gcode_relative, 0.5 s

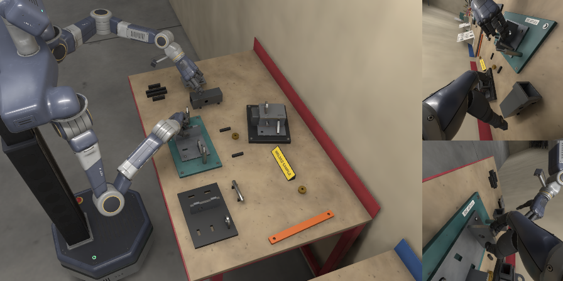R 480 -134 70, 60 0 -80, 10 99 7, 20, tips 15 29 124, 24 64 126, 7 64 126, -10 41 64, -22 39 58. L 615 48 134, 56 -6 -83, 11 99 0, 96, tips 16 12 123, 24 -106 124, 6 -107 125, -10 -40 66, -21 -39 60. Base. Camera 141 -1102 1197, 28 59 -76, 90 -43 0

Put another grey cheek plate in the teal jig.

T1 G91 G1 X-36.0 Y-30.9 Z46.9 A-0.4 B0.2 C0.0 S23.7
T1 M100 (thumb) -0.1 -2.0 0.0
T1 M100 (index) 0.0 1.9 0.0
T1 M100 (middle) 0.0 2.2 0.0
T1 M100 (ring) 0.0 0.1 1.8
T1 M100 (little) 0.7 -0.1 1.5
